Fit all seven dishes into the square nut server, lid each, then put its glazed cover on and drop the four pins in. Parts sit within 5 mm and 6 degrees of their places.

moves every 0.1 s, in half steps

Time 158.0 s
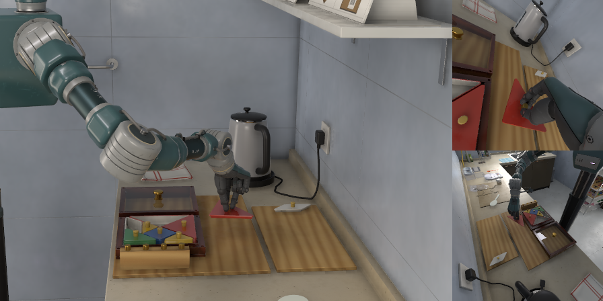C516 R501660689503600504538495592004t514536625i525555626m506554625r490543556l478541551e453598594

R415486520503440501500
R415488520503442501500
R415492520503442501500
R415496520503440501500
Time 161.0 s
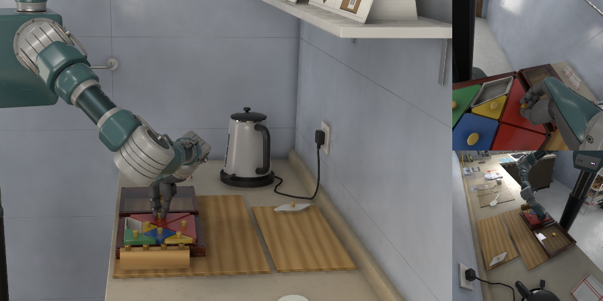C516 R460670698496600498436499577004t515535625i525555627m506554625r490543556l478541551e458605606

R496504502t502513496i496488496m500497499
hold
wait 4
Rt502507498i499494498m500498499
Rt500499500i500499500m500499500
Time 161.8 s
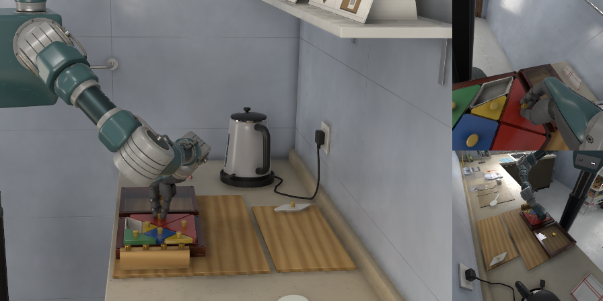C516 R459670698496600499436499577005t515535625i525555627m506554625r490543556l478541551e458605606

Ri500501500m500501500
R498502501t500499500i499502500m500502500
Rt500498500i500505501m500503500
Rt500498500i500504500m500503500
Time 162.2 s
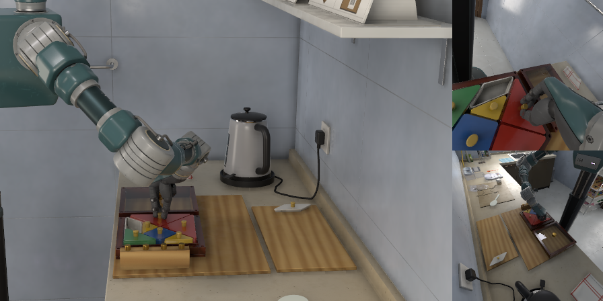C516 R459670698496600498436499577009t514533625i524557627m506557625r490543556l478541551e458605606

Rt501492500i501513498m500508500r500498504l500499502
Rt501491499i500512496m500508500l500498505
Rt501494499i500516496r500498507
Rt500499500i499506499
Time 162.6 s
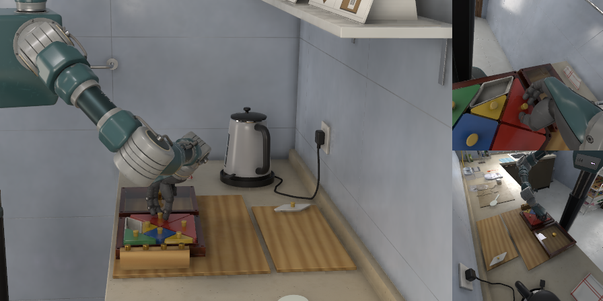C516 R460670698496600498436499577027t515525624i524571624m506564625r490541562l478539556e458605606

R496490502t500500501i500500501m501504500r500500503l501500502
R496470502t500501500i500499501m501503500r500500503l501500503
R512456508499506498500t500501500i500498501
R538454519499516498500t500503499i500501500m500499500
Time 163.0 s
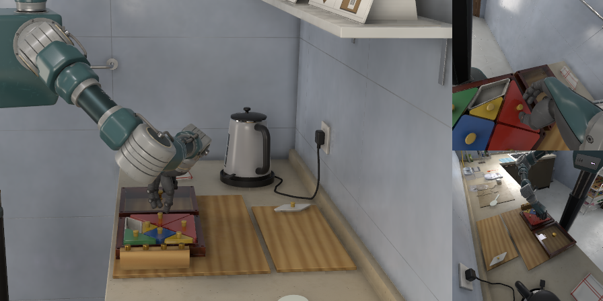C516 R461664698497600498438500578027t515526624i524569625m507567625r490540566l479539559e459603606

R567456535500528500500t500507499i500499500m499497500r500500499
R591458546502536499500t499500500m499500500r500500501
R604458552501542497500t500503500i500497500m500499500r500500499
R609458554501546497500t500496500m500502500r500500501
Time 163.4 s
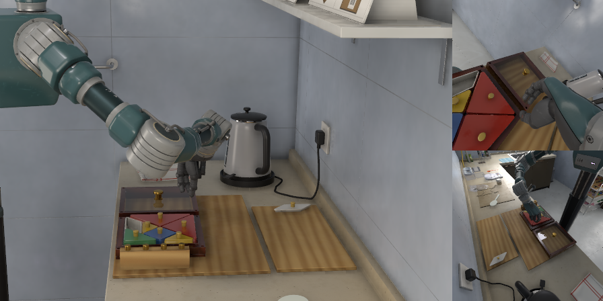C516 R481656708497600500460499592022t515530624i524568625m506565625r490540565l479539559e464602611

R609458554499546498500t500497500e532488545
R609462554499546498500e534484551
R609462554500546496500
R609462554500546496500
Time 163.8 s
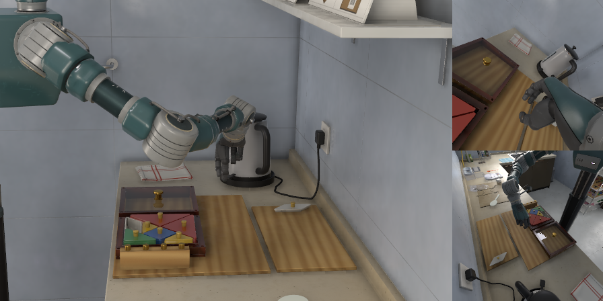C516 R503648719498600500492499600025t515527624i524567625m506567625r490540566l479539559e470599622

R609462554500546496500
R610462556499546498500
R610464556499548498500
R610464556498548496500
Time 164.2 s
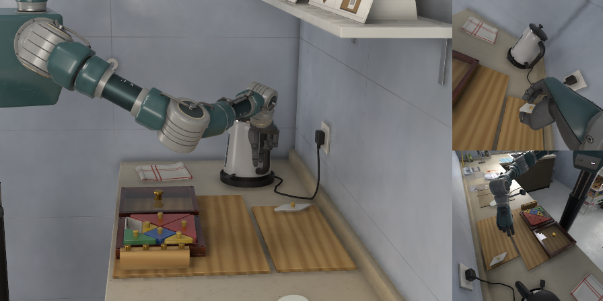C516 R526641730498600501525500597025t515527624i524567625m506567625r490540566l479539559e476595637

R607466553500546496500
R601468551500544496500e522458595
R588474544498538496500
R566480533498528496500
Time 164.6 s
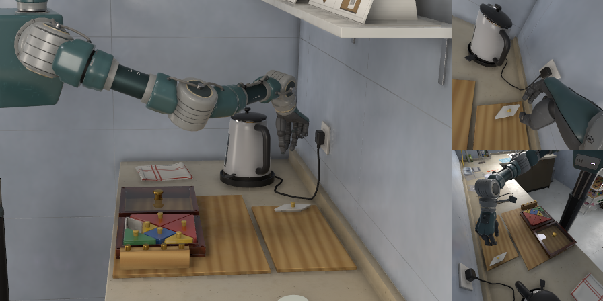C516 R546635740498600501551500586025t515527624i524567625m506567625r490540566l479539559e481588655

R542492522498518496500
R524500511498512496500
R509502507
R501500502
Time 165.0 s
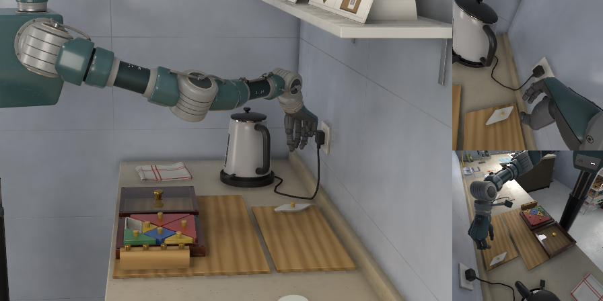C516 R552635742499600500557500582025t515527624i524567625m506567625r490540566l479539559e480584663

hold
hold
R496500502
hold
